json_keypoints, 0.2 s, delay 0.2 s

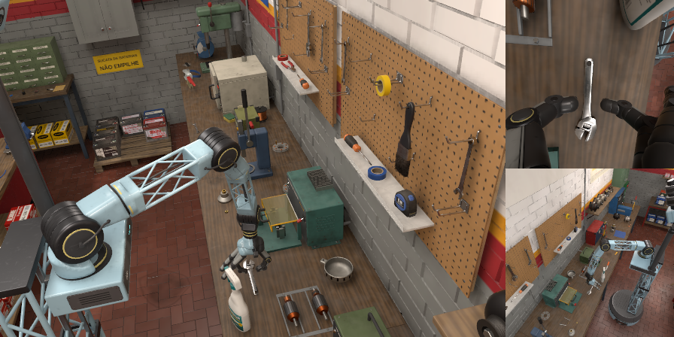R 571 345 66, -10 -19 -98, -100 0 10, 35, tips 0 -30 158, 30 124 157, 0 28 160, -30 125 157. Camera 439 -1030 1476, 11 83 -54, 98 -20 -10
{"arm": {"points": [582.3, 368.0, 183.6, 597.8, 345.4, 63.6, 543.5, 345.5, 69.0], "thumb": [0.0, -30.4, 158.2], "index": [30.3, 124.4, 156.9], "middle": [0.0, 27.6, 160.2], "ring": [-30.3, 124.9, 156.7]}}

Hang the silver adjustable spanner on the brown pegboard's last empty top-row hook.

{"arm": {"points": [580.8, 366.1, 177.5, 596.9, 344.0, 57.5, 542.7, 344.0, 62.6], "thumb": [0.0, -30.7, 157.3], "index": [30.3, 123.8, 157.7], "middle": [0.0, 28.3, 159.6], "ring": [-30.3, 124.9, 156.4]}}
